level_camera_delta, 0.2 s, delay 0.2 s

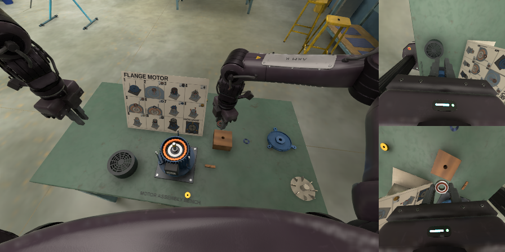R 138 532 382, 0 100 0, 35 0 -94, 34. L -360 398 302, 0 100 0, 17 0 99, 12. Base. Camera 1480, 0 82 57, 100 0 0

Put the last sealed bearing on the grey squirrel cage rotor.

R427452458499500500495 L499500500 B500500500
